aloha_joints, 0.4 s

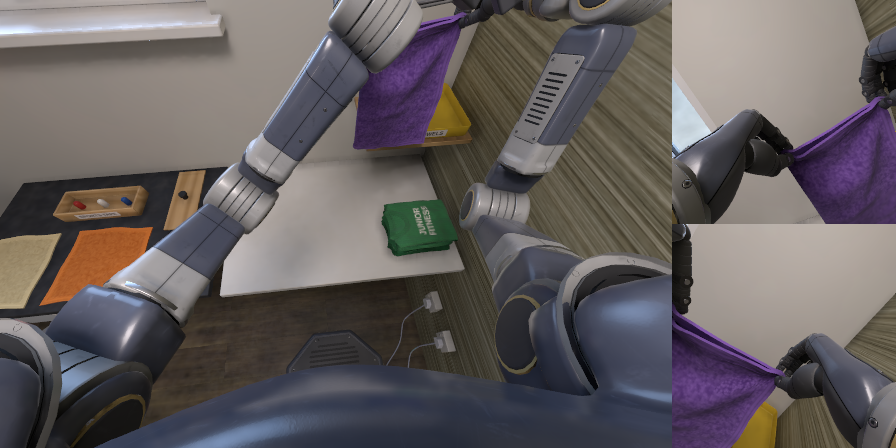R joints 26 63 -4 96 32 -86 -9, 618 -298 1472, 59 9 -80, 79 12 60, 0, tips 15 40 125, 21 58 126, 4 53 127, -12 48 122, -28 50 109. L joints -21 73 -35 82 -11 -89 51, 591 -122 1471, 59 -19 -78, -80 -6 -59, 0, tips 14 -38 125, 20 -53 126, 4 -52 126, -12 -47 122, -28 -49 110. Torso joints 820. Base. Head -6 60. Camera 102 -9 1664, 49 -5 -87, -11 -99 0
[-0.358, 1.273, -0.620, 1.434, -0.198, -1.551, 0.894, 0.00, 0.014, -0.038, 0.125, 0.020, -0.053, 0.126, 0.004, -0.052, 0.126, -0.012, -0.047, 0.122, -0.028, -0.049, 0.110, 0.448, 1.097, -0.069, 1.668, 0.565, -1.499, -0.156, 0.00, 0.015, 0.040, 0.125, 0.021, 0.058, 0.126, 0.004, 0.053, 0.127, -0.012, 0.048, 0.122, -0.028, 0.050, 0.109, 0.820, 0.000, 0.000, 0.000, -0.106, 1.048]

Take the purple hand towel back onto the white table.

[-0.305, 1.188, -0.618, 1.586, -0.184, -1.603, 0.860, 0.00, 0.017, -0.058, 0.117, 0.020, -0.040, 0.122, 0.005, -0.046, 0.123, -0.012, -0.048, 0.122, -0.028, -0.049, 0.109, 0.426, 1.019, -0.093, 1.798, 0.521, -1.550, -0.091, 0.00, 0.017, 0.059, 0.117, 0.020, 0.048, 0.122, 0.005, 0.046, 0.123, -0.012, 0.049, 0.122, -0.028, 0.051, 0.109, 0.820, 0.000, 0.000, 0.000, -0.106, 1.048]
